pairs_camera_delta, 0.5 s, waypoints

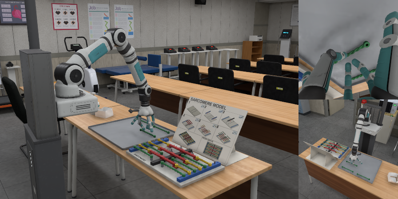R -20 186 1915, 4 98 20, 81 -15 57, 21, tips 0 -18 146, 112 -36 130, 11 15 146, -11 15 147, -112 -37 129. Base. Camera 1404, -1 -97 -24

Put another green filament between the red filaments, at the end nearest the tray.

position x=+2 y=+1 z=-2 grip=+1 thumb thumb_x=+0 thumb_y=+0 thumb_z=+0 index index_x=-1 index_y=+0 index_z=+0 middle middle_x=+0 middle_y=+0 middle_z=+0 ring ring_x=+1 ring_y=-1 ring_z=+1 little little_x=+0 little_y=+0 little_z=+0 | base forward=+0 left=-1 turn_left=+0.0
